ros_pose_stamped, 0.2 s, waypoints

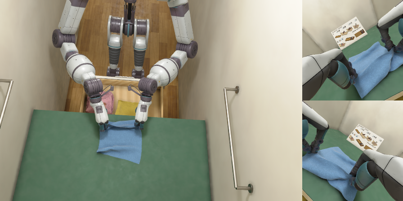R 643 -91 851, 22 11 -97, 94 23 24, 0, tips 18 40 152, 26 60 154, 6 62 154. L 623 96 850, 23 -6 -97, -97 1 -23, 0, tips 20 -44 152, 31 -53 152, 6 -57 152. Base. Camera 1249 18 2385, -46 9 -88, -2 99 11
right_pose: {position: {x: 0.6434, y: -0.0914, z: 0.8509}, orientation: {x: 0.612, y: 0.781, z: 0.112, w: 0.052}}
right_gripper: {position: 0.0000}
right_thumb: {thumb_x: 0.0182, thumb_y: 0.0405, thumb_z: 0.1519}
right_index: {index_x: 0.0264, index_y: 0.0595, index_z: 0.1536}
right_middle: {middle_x: 0.0057, middle_y: 0.0619, middle_z: 0.1538}
left_pose: {position: {x: 0.6230, y: 0.0963, z: 0.8503}, orientation: {x: -0.697, y: 0.707, z: -0.102, w: 0.062}}
left_gripper: {position: 0.0000}
left_thumb: {thumb_x: 0.0199, thumb_y: -0.0440, thumb_z: 0.1519}
left_index: {index_x: 0.0315, index_y: -0.0532, index_z: 0.1515}
left_middle: {middle_x: 0.0058, middle_y: -0.0568, middle_z: 0.1523}
base: {forward: 0.0000, left: 0.0000, turn_left: 0.000}

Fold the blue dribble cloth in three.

right_pose: {position: {x: 0.6615, y: -0.0935, z: 0.8524}, orientation: {x: 0.598, y: 0.780, z: 0.162, w: 0.090}}
right_gripper: {position: 0.0009}
right_thumb: {thumb_x: 0.0242, thumb_y: 0.0644, thumb_z: 0.1439}
right_index: {index_x: 0.0288, index_y: 0.0435, index_z: 0.1465}
right_middle: {middle_x: 0.0065, middle_y: 0.0556, middle_z: 0.1504}
left_pose: {position: {x: 0.6370, y: 0.0947, z: 0.8519}, orientation: {x: -0.694, y: 0.696, z: -0.147, w: 0.110}}
left_thumb: {thumb_x: 0.0240, thumb_y: -0.0651, thumb_z: 0.1444}
left_index: {index_x: 0.0285, index_y: -0.0445, index_z: 0.1474}
left_middle: {middle_x: 0.0068, middle_y: -0.0524, middle_z: 0.1504}
